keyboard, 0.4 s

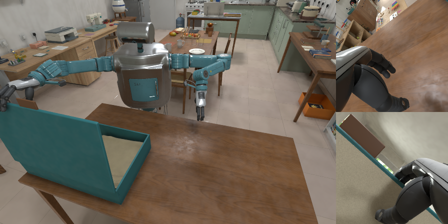R -571 378 535, -22 69 -68, -22 -72 -66, 54, tips 15 12 124, 21 81 125, 4 81 125. L 157 642 821, -1 100 0, -3 0 100, 57, tips 15 -11 124, 21 -83 125, 4 -83 125. Base. Camera 1592, -1 60 80, 100 2 0

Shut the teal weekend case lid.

R> d9 f3 w28 x1 index 0 0 1
